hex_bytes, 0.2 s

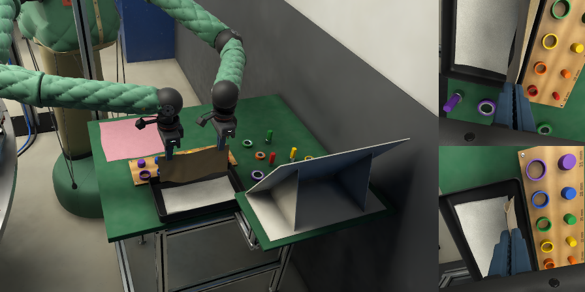R -105 838 933, 0 100 0, -35 0 94, 2. L 65 838 997, 1 100 0, -35 1 94, 2. Base. Camera 1771, 5 64 76, 100 -7 0

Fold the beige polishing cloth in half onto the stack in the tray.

7FC7D4891800800800FFF8017D0898800800800FFF800800800
